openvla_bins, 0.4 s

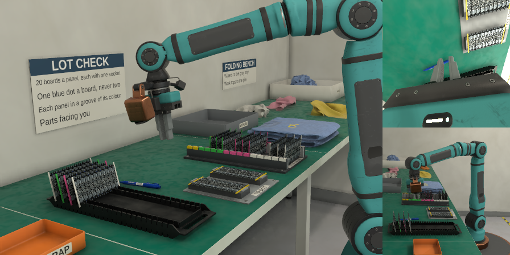R -71 23 1233, 15 98 13, 83 -6 -56, 14. Camera 407, -3 -98 -20

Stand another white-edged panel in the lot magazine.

71 139 78 123 130 121 31
